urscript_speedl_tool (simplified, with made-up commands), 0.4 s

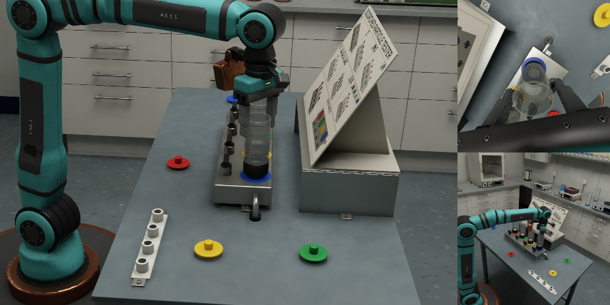R 76 569 1297, 0 100 0, -73 0 -68, 70. Base. Camera 753, 1 44 90, 100 -2 0

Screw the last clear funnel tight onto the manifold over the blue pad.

speedl(in_tool([0.000, 0.000, 0.000, -0.01, 0.01, -0.03]), a=5)
rq_move(92)
set_base([0.000, 0.000, 0.000])
